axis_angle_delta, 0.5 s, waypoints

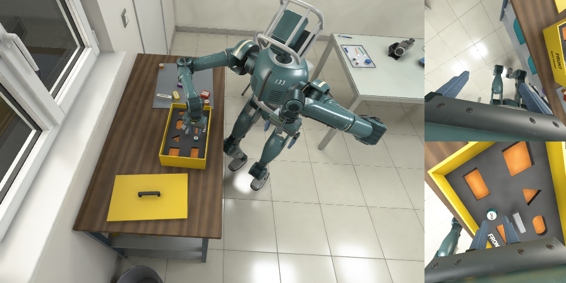R 484 -133 124, 0 0 -100, 46 -89 0, 31. L 348 231 323, 0 0 -100, 0 -100 0, 110. Base. Camera 976 427 1107, -43 -38 -82, -71 71 4

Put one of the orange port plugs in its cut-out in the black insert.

right position: -4.0 -9.5 1.9; gripper: 4.5
left position: 0.0 0.0 0.0
base: 0.0 0.0 0.0
